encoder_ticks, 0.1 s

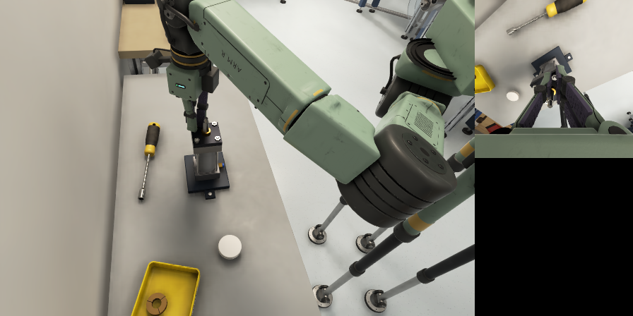R joints -66 106 74 104 70 101 -29, 679 93 163, 0 0 -100, -22 -97 0, 7. Torso joints 602. Base. Camera 575 513 584, 1 -63 -78, -99 -11 8
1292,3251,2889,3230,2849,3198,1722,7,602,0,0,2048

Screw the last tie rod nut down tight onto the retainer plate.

1290,3256,2892,3231,2845,3193,1770,0,602,0,0,2048
